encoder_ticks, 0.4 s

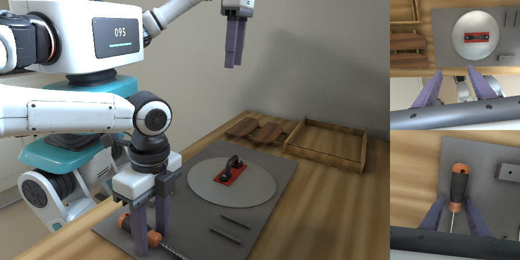R joints 77 64 -91 115 -100 81 -116, 398 -294 21, 0 0 -100, 22 97 0, 48. L joints 127 26 -103 89 123 -95 55, 443 110 312, -1 0 -100, -9 -100 0, 60. Torso joints 320. Base. Camera 600 -634 416, -31 87 -39, 94 35 3
2929,2781,1008,3352,908,2969,728,48,3490,2346,876,3056,3449,963,2672,60,320,0,0,2048

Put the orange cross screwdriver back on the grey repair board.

2985,2799,1053,3385,970,3045,733,88,3491,2346,876,3057,3450,964,2672,60,320,0,0,2048
